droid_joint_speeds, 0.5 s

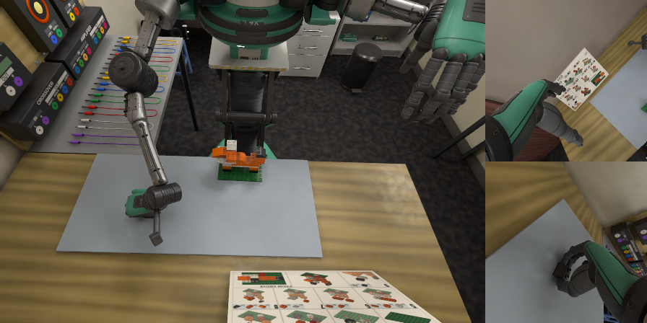R joints 62 23 -78 48 40 -97 112, 534 -305 25, -21 -2 -98, 5 -100 1, 31, tips 15 23 124, 24 70 125, 7 68 125, -10 40 66, -22 39 60. L joints 80 61 -37 109 79 -99 25, 458 261 486, 0 0 -100, -97 25 0, 96, tips 15 12 123, 21 -106 124, 4 -106 125, -13 -107 122, -28 -104 102. Torso joints 345. Base. Camera 773 -18 739, -53 1 -85, -3 100 3

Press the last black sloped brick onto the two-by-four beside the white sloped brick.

[0.02, 0.13, 0.01, 0.30, -0.01, -0.11, -0.01, 0.85, 0.001, 0.018, -0.003, -0.002, -0.007, -0.001, -0.002, -0.009, -0.003, 0.000, 0.000, 0.000, 0.000, 0.000, -0.002, 0.00, 0.00, 0.00, 0.00, 0.00, 0.00, 0.00, 0.00, 0.000, 0.000, 0.000, 0.000, 0.000, 0.000, 0.000, 0.000, 0.000, 0.000, 0.000, 0.000, 0.000, 0.000, 0.000, 0.000, 0.000, 0.000, 0.000]
